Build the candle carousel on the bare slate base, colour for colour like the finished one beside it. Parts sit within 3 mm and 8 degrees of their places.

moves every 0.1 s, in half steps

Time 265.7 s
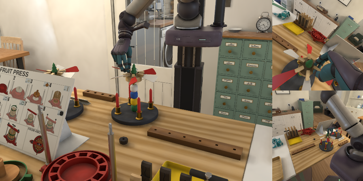C521 R485581522513599496459502409007t516537624i524560625m506558624r490543556l478541551e544469528

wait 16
Rt501513495i498493497m500494497
hold
hold
hold
hold
hold
hold
hold
R501506502500502500500
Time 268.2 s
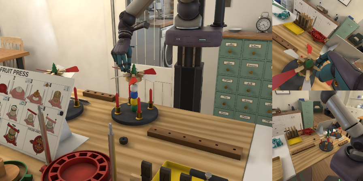C521 R485581522513599496459502409007t516537623i523560625m506558624r490543556l478541551e544469528

R501512502
R501516502500504500500
R500516503t501510497i500495499m500495498
R500512503t500503499i500498499m500498499
Rt500499500i500501500m500501500
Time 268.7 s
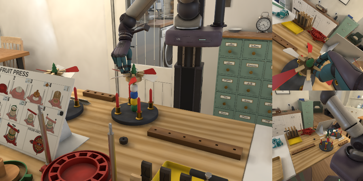C521 R484584522513599496457502410008t516536624i523560625m506558624r490543556l478541551e543470527

Rt500499500m500501500
Ri500501500
Ri500501500
hold
hold
R501486502
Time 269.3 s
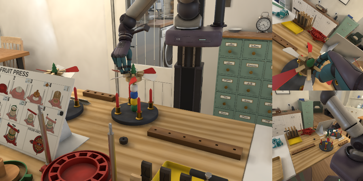C521 R485584522513599496457502410010t515535624i523561625m506560624r490543556l478541551e543471527

R501470502t501500500
R503442503i500501500e531464521
R505420506
R513396509500498503500
R523382514501498504500t500494500i500506500m500506500r500499501l500500501
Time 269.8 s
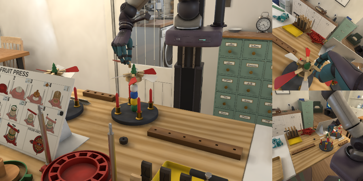C521 R486569522513599496457502410012t516534624i523562625m506560624r490543556l478541551e550462532

R538378525502500506500t499481501i500518501m500519501r500498503l500500503e596412586
R554386535504500507500t499477501i500521501m500523501r500499503l500499503e606416601
R564410540504500510500t499481500r500498506l501498505e602424612
R565436542504500510500i501507500m500509500r500499505l501499503e588434623
R562454541504500510500r500500504l500500503e585456604
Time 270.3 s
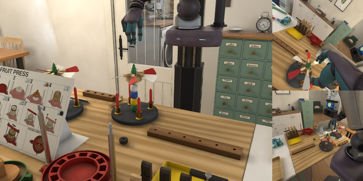C521 R497549530506600498457501410058t515510624i523584626m506584625r490540563l478540556e570445554

R561466540504500507500r500500502l500500502e588480574
R561472540504500507500r500500502e599504538
R550484531504500507500e583512516
R534494521r500500502l501500501e554512504
R515502511e524506500
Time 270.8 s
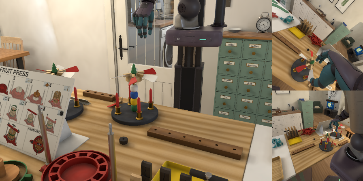C521 R507545536500600500457500410059t515509624i524584626m506584625r490541565l478540558e587444564

hold
Rl500499501
hold
hold
R495484504
R485466507
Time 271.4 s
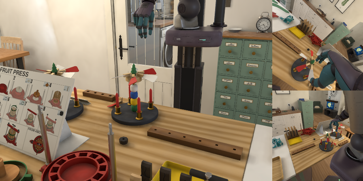C521 R507544537500600500457500410059t515509624i524584626m506584625r490541566l478539560e589444564

R456448517
R426440527e450480512
R395444538e405462537
R381458542e381452574
R389472540e385462578
